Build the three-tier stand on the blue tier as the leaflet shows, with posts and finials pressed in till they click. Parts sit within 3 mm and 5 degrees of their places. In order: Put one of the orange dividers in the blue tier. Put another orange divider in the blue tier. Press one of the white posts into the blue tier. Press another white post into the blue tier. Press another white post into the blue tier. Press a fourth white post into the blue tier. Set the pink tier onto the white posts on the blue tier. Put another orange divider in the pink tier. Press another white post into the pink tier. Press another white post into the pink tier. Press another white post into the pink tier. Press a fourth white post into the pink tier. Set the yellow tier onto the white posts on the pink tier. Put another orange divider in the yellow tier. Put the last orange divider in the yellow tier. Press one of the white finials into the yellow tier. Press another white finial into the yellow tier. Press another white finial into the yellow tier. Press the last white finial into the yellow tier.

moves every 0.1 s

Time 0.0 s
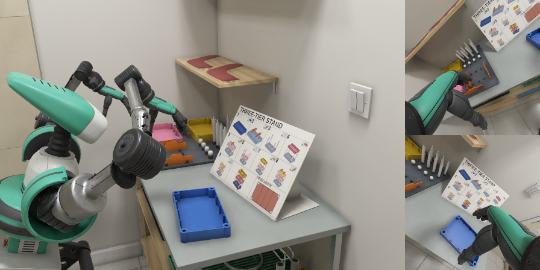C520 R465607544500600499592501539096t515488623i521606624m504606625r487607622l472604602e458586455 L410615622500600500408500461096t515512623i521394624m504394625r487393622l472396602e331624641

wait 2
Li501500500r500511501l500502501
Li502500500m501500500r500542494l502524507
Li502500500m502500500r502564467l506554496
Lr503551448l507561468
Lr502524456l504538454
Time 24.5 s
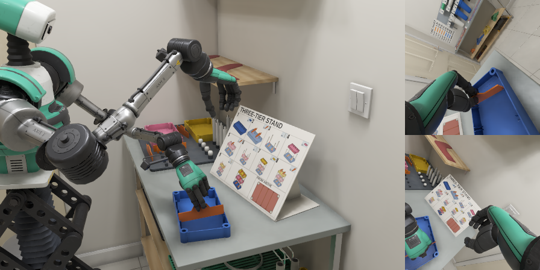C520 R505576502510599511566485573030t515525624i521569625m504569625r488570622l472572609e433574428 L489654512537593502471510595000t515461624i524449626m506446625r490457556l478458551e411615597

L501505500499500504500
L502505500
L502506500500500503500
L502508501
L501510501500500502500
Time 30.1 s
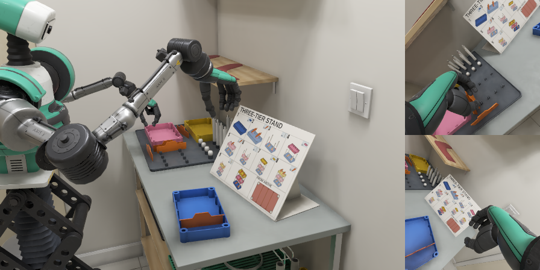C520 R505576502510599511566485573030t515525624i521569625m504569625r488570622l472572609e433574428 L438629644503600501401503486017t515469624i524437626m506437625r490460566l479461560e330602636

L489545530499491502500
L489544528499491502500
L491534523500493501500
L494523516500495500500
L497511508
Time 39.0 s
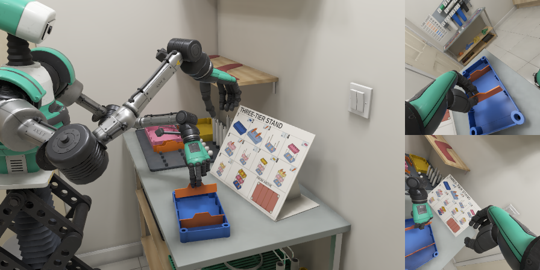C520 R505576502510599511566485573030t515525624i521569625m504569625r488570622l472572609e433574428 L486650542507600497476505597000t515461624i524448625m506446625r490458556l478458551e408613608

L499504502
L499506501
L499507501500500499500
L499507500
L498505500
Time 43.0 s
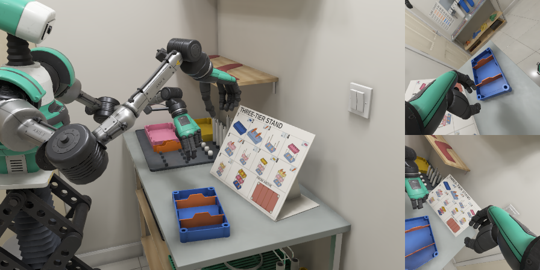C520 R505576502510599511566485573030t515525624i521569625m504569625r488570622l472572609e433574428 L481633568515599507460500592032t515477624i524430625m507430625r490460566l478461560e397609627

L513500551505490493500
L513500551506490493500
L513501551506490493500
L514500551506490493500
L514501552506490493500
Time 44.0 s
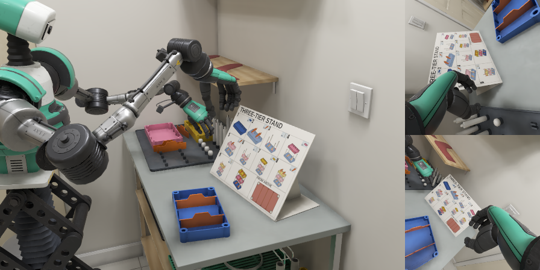C520 R505576502510599511566485573030t515525624i521569625m504569625r488570622l472572609e433574428 L496633621531589533430498571032t515477624i524430625m507430625r490460566l478461560e385602640

L527500543505492494500
L531500539505493495500
L533501535504494495500
L528501526503495496500
L520500518502496497500
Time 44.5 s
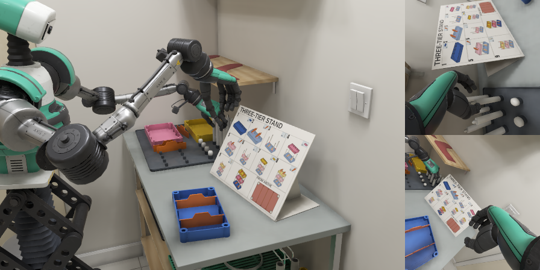C520 R505576502510599511566485573030t515525624i521569625m504569625r488570622l472572609e433574428 L510634642533584543422499562032t515477624i524430625m507430625r490460566l478461560e394601636

L511500509
hold
hold
hold
L500499500
hold
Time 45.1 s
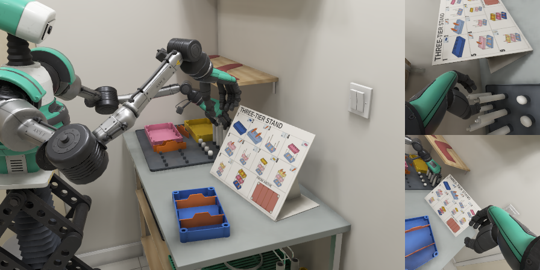C520 R505576502510599511566485573030t515525624i521569625m504569625r488570622l472572609e433574428 L513633644534583544420500561032t515477624i524430625m507430625r490460566l478461560e396601635

hold
L500503501501500500500
L501506503
L503512506
L505515508500500499500
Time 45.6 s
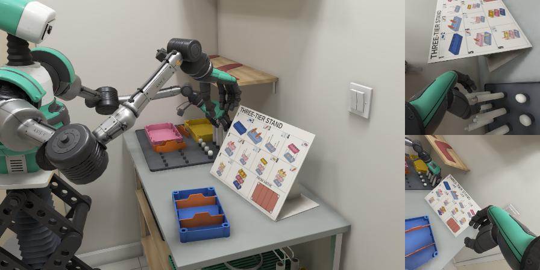C520 R505576502510599511566485573030t515525624i521569625m504569625r488570622l472572609e433574428 L514637646534583545420499561032t515477624i524430625m507430625r490460566l478461560e397601634

L506517508
L506516508
L505512506
L503508504
L501504502
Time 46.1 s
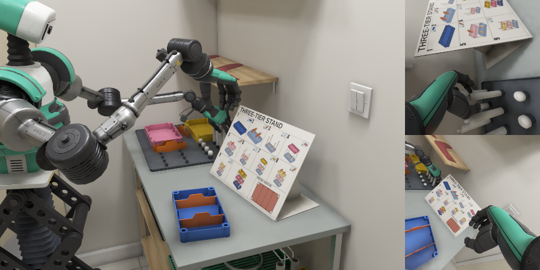C520 R505576502510599511566485573030t515525624i521569625m504569625r488570622l472572609e433574428 L517643649534582545420500561032t515477624i524430625m507430625r490460566l478461560e400602631

hold
L500500500
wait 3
Lt500495500i500505500m500504500
hold
Li500505500m500504500
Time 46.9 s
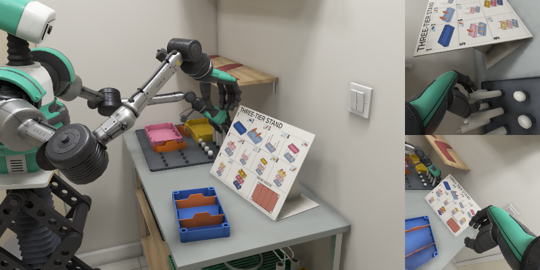C520 R505576502510599511566485573030t515525624i521569625m504569625r488570622l472572609e433574428 L517643649535582545420500561024t515473624i524434625m507433625r490460566l478461560e400602631

Lt500496500i500505500m500504500
Lt500496500i500505500m500504500
Li500505500m500504500
Lt500496500i500505500m500504500
Lt500496500i500505500m500504500
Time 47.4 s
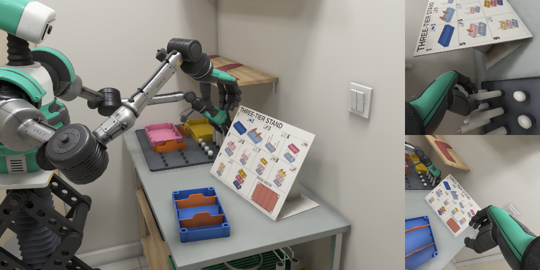C520 R505576502510599511566485573030t515525624i521569625m504569625r488570622l472572609e433574428 L517643649535582545420500561014t515469624i524441626m507439625r490460566l478461560e400602631

Lt500501500i500505500m500505500
Lt500497499i499502499m500501499
Lt501492498i499502499m499502499r500500498l501499498
Lt501490498r500500497
Lt501491498i499503499l501499497
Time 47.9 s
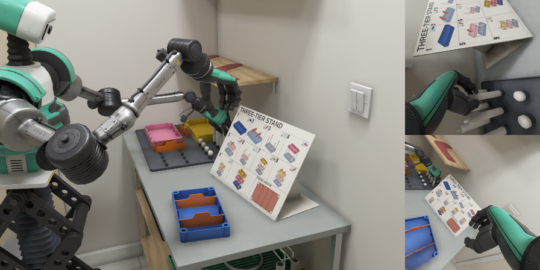C520 R505576502510599511566485573030t515525624i521569625m504569625r488570622l472572609e433574428 L517643649535582545420500561012t515467624i524441626m506439625r490459564l479461558e400602631

Li499504499m500504499r500500497
Lm500504498r500500497l500500498
Ll500500498
Lt500493498r500500497l500500498
L500498500
L500496500r500499498l500499498
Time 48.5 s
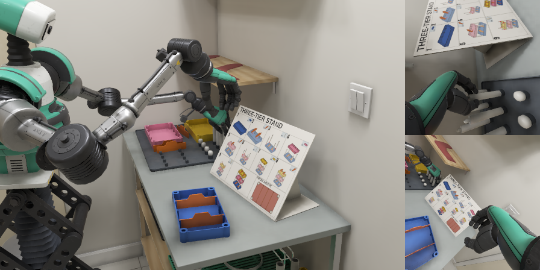C520 R505576502510599511566485573030t515525624i521569625m504569625r488570622l472572609e433574428 L517643649534582545420500561012t515467624i523442626m506440625r490460560l479460554e400602631

L499492500
L496487498
L489481493500501500500r500499498l500499499
L479477485500503500500
L470474478500504500500
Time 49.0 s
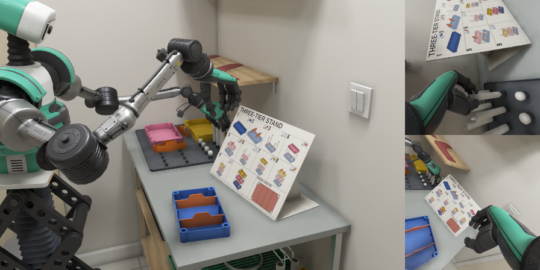C520 R505576502510599511566485573030t515525624i521569625m504569625r488570622l472572609e433574428 L512636646535582545422500562012t515467624i523442626m506440625r490458557l478459552e395601635

L464472473500505500500
L461472470500505501500
L459472469500505501500
L460472469500505501500
L462474468500506501500
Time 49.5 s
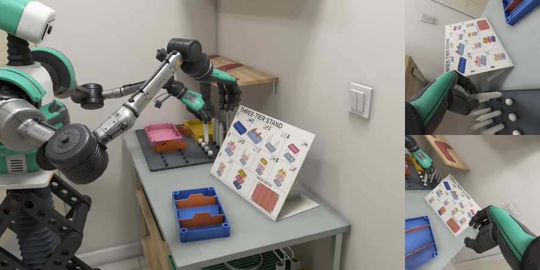C520 R505576502510599511566485574030t515525624i521569625m504569625r488570622l472572609e433574428 L493622631539582542427500569012t515467624i523442626m506440625r490458557l478458552e378598645

L468478463499507501500
L476485457499508501500
L485491450499510502500
L491497445500511502500
L495499443500511501500
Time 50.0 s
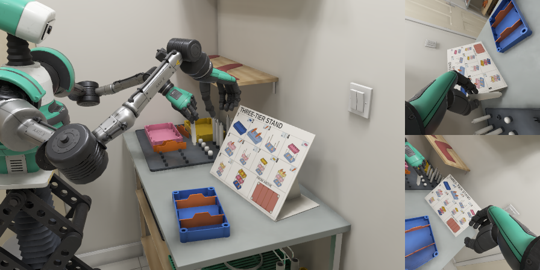C520 R505576502510599511566485573030t515525624i521569625m504569625r488570622l472572609e433574428 L482616610543583536437499578012t515467624i523442626m506440625r490458557l478458552e376597646

L496500442500512501500
L495499442499512501500
L495499442499512501500
L495500442499512501500
L496500443500512501500
